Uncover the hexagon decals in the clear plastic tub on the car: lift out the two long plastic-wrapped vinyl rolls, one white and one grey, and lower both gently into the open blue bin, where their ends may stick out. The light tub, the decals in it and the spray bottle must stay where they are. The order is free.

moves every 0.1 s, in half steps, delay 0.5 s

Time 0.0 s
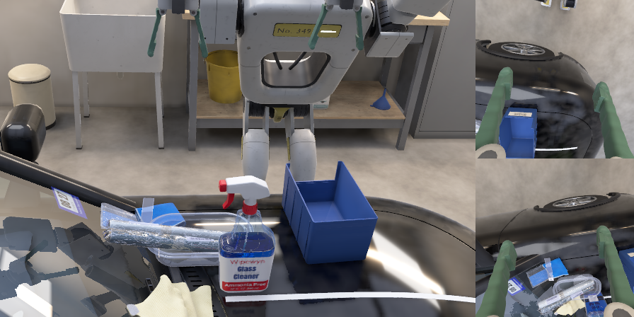C532 R474649604500600500599500512124e442571672 L582649635500600500599500511124e653574654

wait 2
R498502496500496500500
R494504492497492499500
R491508486495488498500
R488510484492484497500
R485512478489480496500
R483514473488476497500e465526501
R482516466485472496500
R482518462483468497500
R481520458480464496500
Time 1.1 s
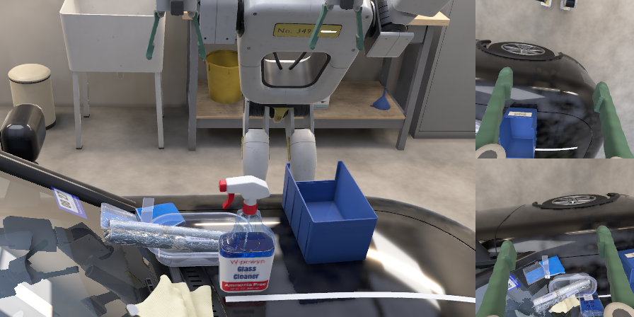C532 R472651602501600498598500518124e441572672 L582649635500600500599500511124e653574654

R480522457477462498500e451544503
R480522452473460499500e446552503
R482522447471460500500e449554504
R481522445470460501500e450558506
R483522444466460503500e450564506
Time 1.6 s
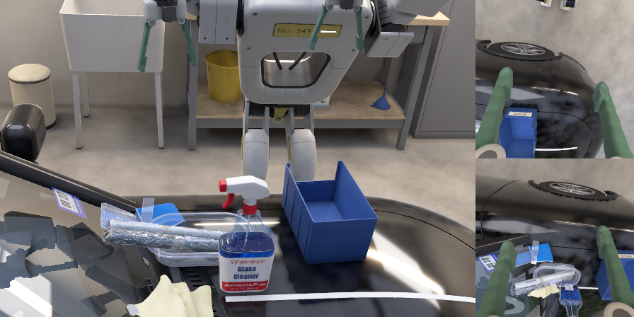C532 R468655594506599486590500543124e432579672 L582649635500600500599500511124e653574654

R485520443465462505500e451568508
R487518444463464506500e454572506
R489516443462466509500e455574508
R487514444460468510500e459578506
R487512444459470512500e461582507
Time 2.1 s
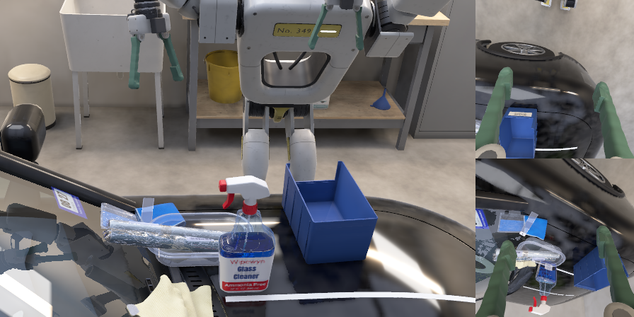C532 R463661580516593466568515572124e419592673 L582649635500600500599500511124e653574654

R486510447460474514500e466582507
R486510451460480514500
R488508455461484516500
R488506459464486517500
R487504462466488516500
